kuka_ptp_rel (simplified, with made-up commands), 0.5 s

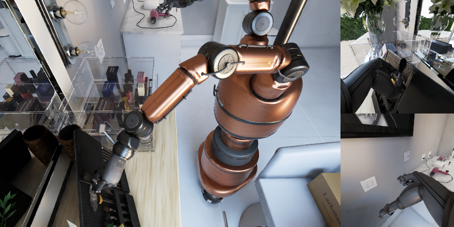R joints -3 6 -26 129 9 -25 39, 499 -356 351, 72 31 -62, 42 -91 4, 81, tips 13 -10 103, 18 89 104, 3 90 105, -11 90 102. L joints 10 64 -37 55 111 -18 -23, 689 551 217, 74 12 -66, 14 -99 -3, 1, tips 15 -28 91, 16 -46 92, 5 -38 53, -8 -36 47. Torso joints 328. Camera 474 793 779, -2 -68 -74, -100 2 1

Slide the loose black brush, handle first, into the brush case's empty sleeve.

R: PTP_REL {A1 -0.03, A2 -0.01, A3 0.00, A4 0.01, A5 0.07, A6 -0.01, A7 -0.06}
L: PTP_REL {A1 3.62, A2 1.29, A3 5.70, A4 -1.28, A5 0.81, A6 -1.09, A7 -6.37}
L: GRIP(0.0)
